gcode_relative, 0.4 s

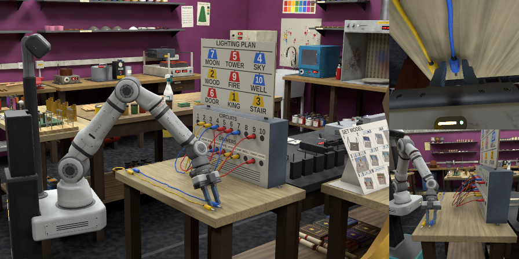R 549 -329 866, 13 -48 -87, 97 25 0, 30. Base. Camera -300 -2013 1587, 40 89 -22, 91 -41 0

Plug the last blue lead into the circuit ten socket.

G91 G1 X0.2 Y0.0 Z-0.8 A0.0 B0.0 C0.0 S0.3
